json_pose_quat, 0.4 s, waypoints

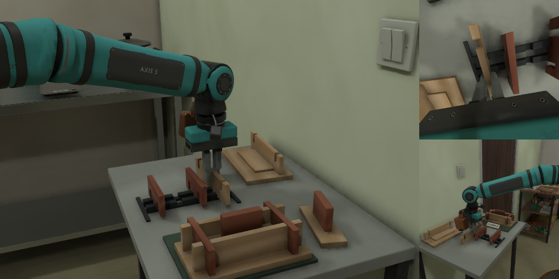R 592 388 42, 0 0 -100, -98 -19 0, 10. Camera 448 -537 473, 14 93 -34, 99 -16 -3
{"arm": {"position": [0.592, 0.388, 0.042], "rotation": [0.001, 0.773, -0.635, 0.000], "gripper": 0.010}}

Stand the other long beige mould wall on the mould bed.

{"arm": {"position": [0.607, 0.403, 0.069], "rotation": [-0.001, 0.770, -0.638, -0.003], "gripper": 0.000}}
